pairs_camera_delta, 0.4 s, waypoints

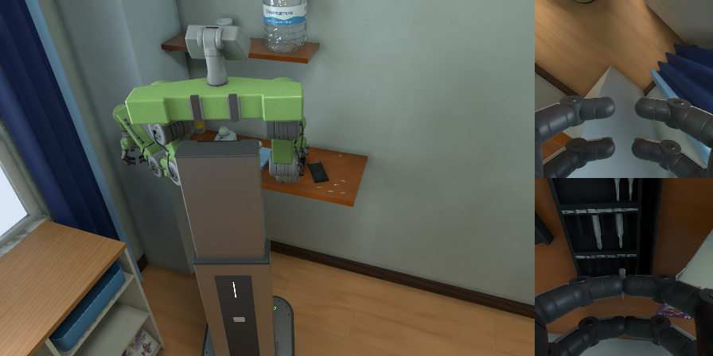R 157 -121 2025, 10 53 84, -99 -6 15, 0, tips 18 -7 130, 18 7 130, -18 6 130, -18 -6 130. L -600 -74 1816, 5 79 62, -95 22 -22, 14, tips 18 15 131, 18 -14 130, -18 -14 130, -18 15 130. Base. Camera 2093, -4 -79 -61

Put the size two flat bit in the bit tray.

R: position x=+1 y=+6 z=+4 rotation rx=-0.1 ry=-0.5 rz=-0.3 grip=+1 thumb thumb_x=+0 thumb_y=+5 thumb_z=-2 index index_x=+0 index_y=-8 index_z=-4 middle middle_x=+0 middle_y=-7 middle_z=-3 ring ring_x=+0 ring_y=+7 ring_z=-4 | L: position x=+0 y=+0 z=+0 grip=+1 thumb thumb_x=+0 thumb_y=+0 thumb_z=-1 index index_x=+0 index_y=+0 index_z=+0 middle middle_x=+0 middle_y=+0 middle_z=+0 ring ring_x=+0 ring_y=+0 ring_z=+0 | base forward=+0 left=+0 turn_left=+0.0
